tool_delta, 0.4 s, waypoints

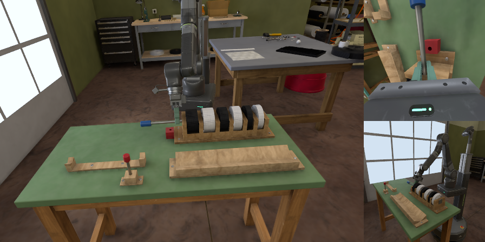R -46 502 841, 2 90 -44, -4 44 90, 11. Base. Camera 580, -3 51 86, 100 5 0

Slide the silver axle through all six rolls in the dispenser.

R499499499500500500525 B500500500
